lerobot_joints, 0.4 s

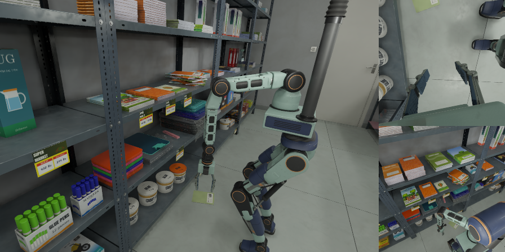R joints -32 92 0 89 -5 -1 106, 357 206 427, -1 0 -100, -94 -34 0, 80. Torso joints 330. Base. Camera -38 1193 1263, 44 -82 -38, -87 -49 5
{"j1.pos": -31.6, "j2.pos": 92.2, "j3.pos": 0.4, "j4.pos": 88.6, "j5.pos": -4.6, "j6.pos": -0.6, "j7.pos": 106.2, "grip.pos": 58, "t1.pos": 330.0, "forward.pos": 0.0, "left.pos": 0.0, "turn_left.pos": 0.0}

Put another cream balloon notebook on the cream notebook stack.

{"j1.pos": -31.6, "j2.pos": 91.5, "j3.pos": 0.4, "j4.pos": 89.4, "j5.pos": -2.7, "j6.pos": -0.8, "j7.pos": 104.3, "grip.pos": 58, "t1.pos": 287.9, "forward.pos": -0.1, "left.pos": 0.1, "turn_left.pos": 0.0}
